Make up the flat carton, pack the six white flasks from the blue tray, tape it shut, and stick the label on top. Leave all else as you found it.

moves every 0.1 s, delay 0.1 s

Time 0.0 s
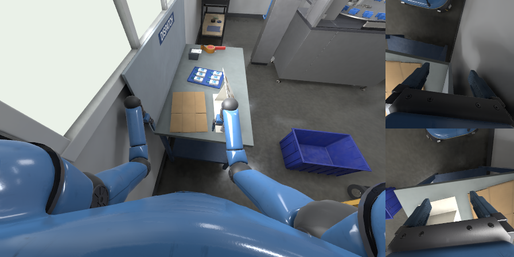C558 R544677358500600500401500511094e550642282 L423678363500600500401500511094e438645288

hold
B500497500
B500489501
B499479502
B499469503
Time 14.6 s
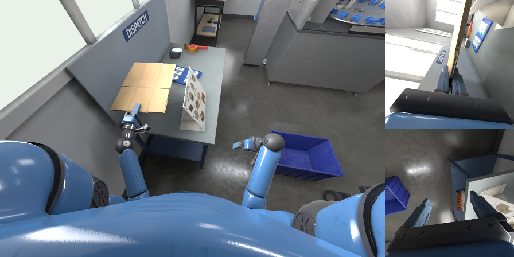C557 R570672326484594531403480510094e555653241 L426631370507496600500600504011e452653240

B526459495
B530454494
B532450494
B534447493
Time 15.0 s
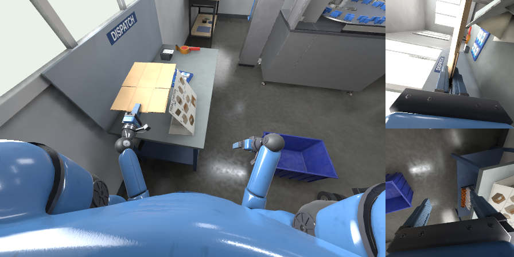C558 R570672325483594531403479510094e555653241 L426630369507496600500600504011e452653239

B536444493
B537442493
B537442493
B537442492
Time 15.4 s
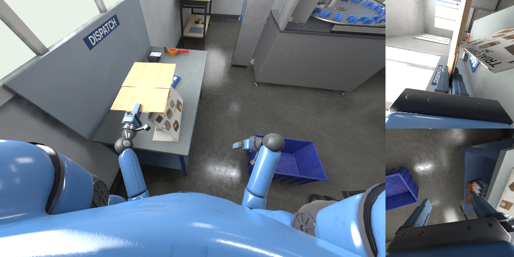C558 R569672325483594531403479510094e557653242 L426631369507497600500600503011e454653241

B536443492
B535444493
B534447494
B532451494
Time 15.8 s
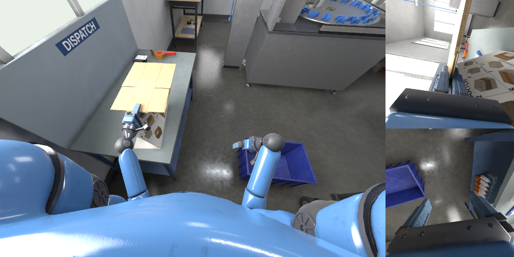C558 R569672325483594531403479510094e557653242 L426630369507497600500600503011e454653241

B529455494
B525460495
B522466496
B518472496
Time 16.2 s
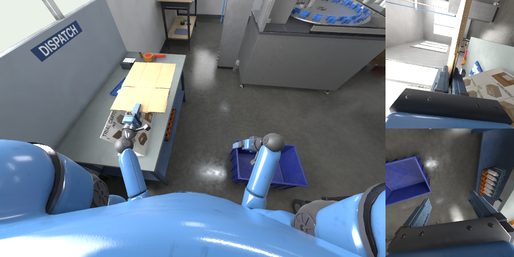C558 R569672325483594531403479510094e553653240 L426631369507497600500600503011e450653238

B515478497
B510484498
B505491499
hold
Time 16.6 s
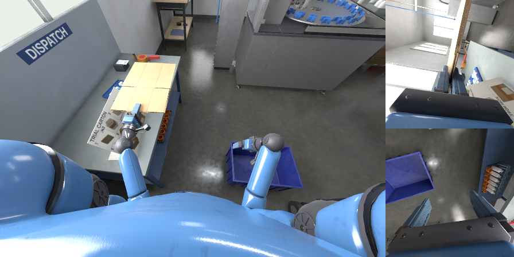C558 R569672325483594531403479510094e553653240 L425630369507497600500600503011e450653239

hold
hold
hold
hold
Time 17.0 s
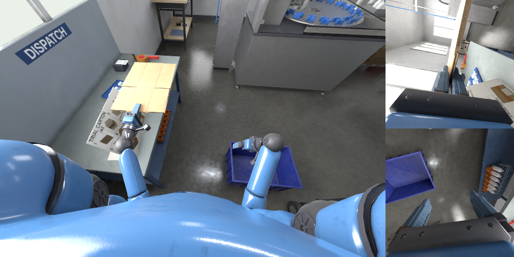C558 R570672325483594531403479510094e555653241 L426630369507496600500600504011e452653239

hold
hold
hold
hold
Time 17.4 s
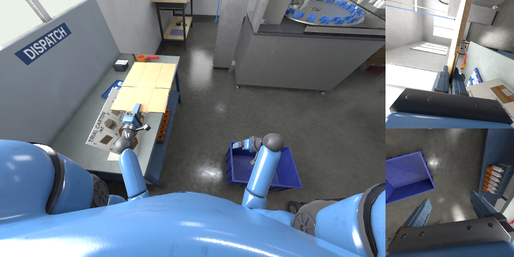C558 R569672325483594531403479510094e553653240 L426630369507497600500600503011e451653239

R500498500 L500498500
R500492500e500492500 L500491500e500492500
R500483500e500483500 L501482500e500483500
R500477500e500479500 L501476500e500479500
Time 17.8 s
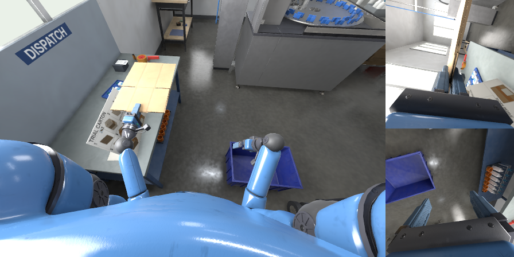C558 R569672325483594531403479511094e554653241 L426630369507497600500600503011e451653239

R500476499e501479501 L500476499e500479501
R500479499e500480500 L500477499e500480500
R500485500e499480498 L500483500e500480499
R500493500
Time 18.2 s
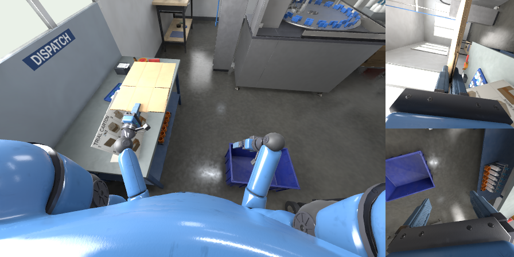C558 R569671325483594531403479510094e554653241 L426629369507497600500600503011e451653239

hold
hold
hold
hold
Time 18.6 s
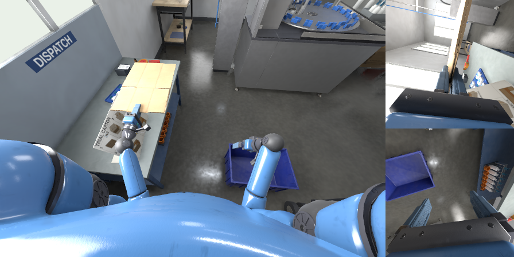C558 R569672325483594531403479510094e554653240 L426631369507497600500600503011e451653239

hold
B501500500
B502500500
B504500500
B506500500
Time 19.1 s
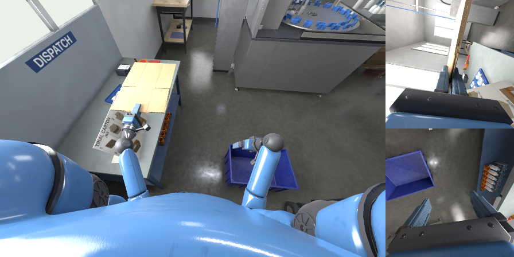C558 R569672325483594531403479510094e554653241 L426631369507496600500600504011e451653239

B507500500
B508500500
B510500500
B512500500
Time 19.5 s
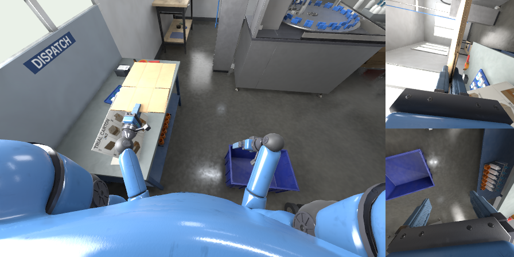C558 R569672325483594531403479510094e554653240 L426631369507497600500600503011e451653238

B513500501
B514500501
B516500500
B518500500
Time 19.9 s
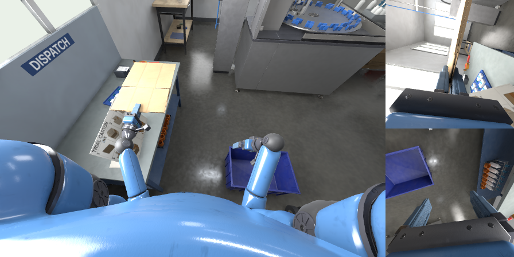C558 R569672325483594531403479510094e554653240 L426631369507497600500600503011e451653238

B519500500
B520500500
B521500501
B523500501
